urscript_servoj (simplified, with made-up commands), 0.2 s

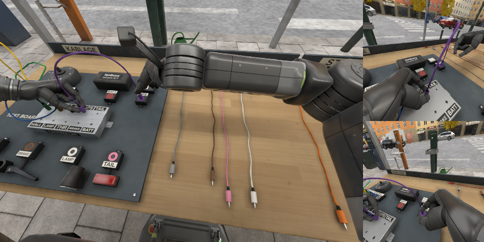R joints 99 11 -82 108 49 -65 114, 455 188 130, -6 67 -74, 100 9 0, 3, tips 15 34 125, 16 59 125, 6 44 74, -10 40 66, -22 39 60. L joints 76 96 -72 98 142 -59 -15, 408 394 69, -18 -65 -74, -96 27 0, 1, tips 16 -35 124, 16 -56 126, 6 -45 63, -10 -43 56, -22 -42 51. Torso joints 187. Base. Camera 148 13 418, 57 9 -82, 12 -99 -2
right: servoj([1.7322, 0.1851, -1.4251, 1.8780, 0.8583, -1.1298, 1.9922])
right: rq_move(248)
right: set_thumb([0.015, 0.034, 0.125])
right: set_index([0.016, 0.059, 0.125])
right: set_middle([0.006, 0.044, 0.074])
right: set_ring([-0.010, 0.040, 0.066])
right: set_little([-0.022, 0.039, 0.060])
left: servoj([1.3312, 1.6757, -1.2558, 1.7169, 2.4716, -1.0285, -0.2618])
left: rq_move(253)
left: set_thumb([0.016, -0.035, 0.124])
left: set_index([0.016, -0.056, 0.126])
left: set_middle([0.006, -0.045, 0.063])
left: set_ring([-0.010, -0.043, 0.056])
left: set_little([-0.022, -0.042, 0.051])
set_torso([0.187])
set_base([0.000, 0.000, 0.0000])

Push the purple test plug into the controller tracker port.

right: servoj([1.7330, 0.1846, -1.4247, 1.8771, 0.8592, -1.1301, 1.9916])
right: set_index([0.016, 0.060, 0.126])
right: set_little([-0.021, 0.039, 0.060])
left: servoj([1.3274, 1.6760, -1.2622, 1.7195, 2.4706, -1.0237, -0.2667])
left: set_thumb([0.016, -0.034, 0.124])
left: set_index([0.016, -0.057, 0.126])
set_base([0.000, 0.000, -0.0003])
